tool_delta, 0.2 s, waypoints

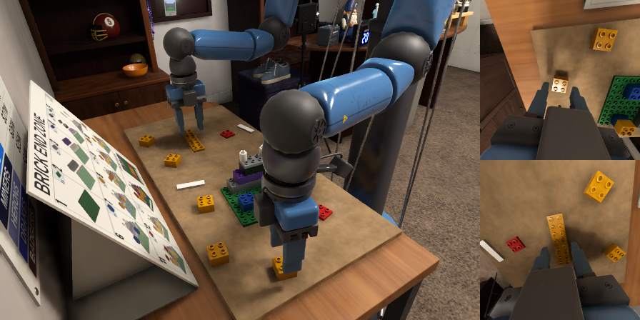R -154 386 790, 0 100 0, -91 0 -41, 43. L 56 385 335, 0 100 0, -25 0 97, 43. Base. Camera 446, -2 54 84, 100 4 0

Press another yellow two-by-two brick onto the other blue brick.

R500500500500500500500 B500500500
